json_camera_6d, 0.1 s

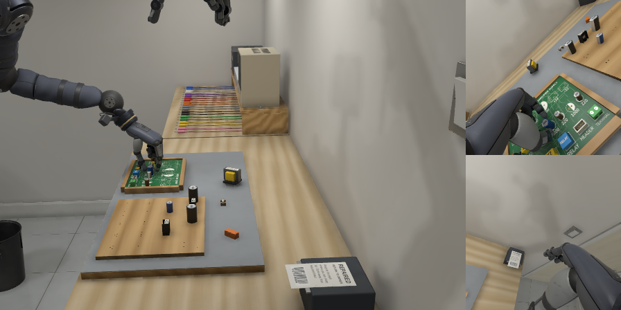R -70 -220 786, 2 94 34, 96 8 -26, 96, tips 15 -12 123, 21 106 124, 4 106 125, -13 107 122, -28 104 102. L -244 36 1485, 5 95 32, -99 0 16, 12, tips 15 -28 124, 16 -65 126, 6 -44 68, -10 -41 61, -22 -40 55. Camera 585, -2 -94 -34
{"right": {"position": [-0.070, -0.220, 0.786], "rotation": [0.268, -0.329, 0.906, 0.963, 0.076, -0.258], "gripper": 0.096, "thumb": [0.015, -0.012, 0.123], "index": [0.021, 0.106, 0.124], "middle": [0.004, 0.106, 0.125], "ring": [-0.013, 0.107, 0.122], "little": [-0.028, 0.104, 0.102]}, "left": {"position": [-0.244, 0.036, 1.485], "rotation": [-0.154, 0.325, -0.933, -0.987, 0.001, 0.163], "gripper": 0.012, "thumb": [0.015, -0.028, 0.124], "index": [0.016, -0.065, 0.126], "middle": [0.006, -0.044, 0.068], "ring": [-0.010, -0.041, 0.061], "little": [-0.022, -0.040, 0.055]}}

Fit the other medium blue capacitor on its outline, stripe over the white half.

{"right": {"position": [-0.071, -0.220, 0.786], "rotation": [0.268, -0.329, 0.906, 0.963, 0.075, -0.258], "gripper": 0.096, "thumb": [0.015, -0.012, 0.123], "index": [0.021, 0.106, 0.124], "middle": [0.004, 0.106, 0.125], "ring": [-0.013, 0.107, 0.122], "little": [-0.028, 0.104, 0.102]}, "left": {"position": [-0.244, 0.024, 1.478], "rotation": [-0.146, 0.325, -0.934, -0.988, 0.003, 0.155], "gripper": 0.012, "thumb": [0.015, -0.027, 0.124], "index": [0.015, -0.067, 0.125], "middle": [0.006, -0.043, 0.073], "ring": [-0.010, -0.040, 0.064], "little": [-0.022, -0.040, 0.056]}}
